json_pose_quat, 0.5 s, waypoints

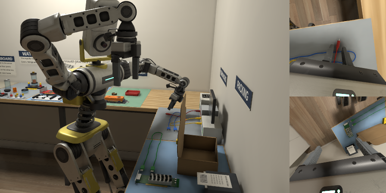R 369 -284 428, 0 0 -100, 0 100 0, 110. L 223 571 59, -43 5 -90, 12 99 0, 26. Base. Camera 777 -997 596, -42 87 -27, 90 43 1
{"right": {"position": [0.369, -0.284, 0.428], "rotation": [0.000, 0.001, 1.000, 0.000], "gripper": 0.110}, "left": {"position": [0.223, 0.571, 0.059], "rotation": [0.224, -0.059, -0.973, -0.015], "gripper": 0.026}, "base": [0.000, 0.000, 0.000]}

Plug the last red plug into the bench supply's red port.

{"left": {"position": [0.212, 0.575, 0.013], "rotation": [0.223, -0.063, -0.973, -0.016]}}
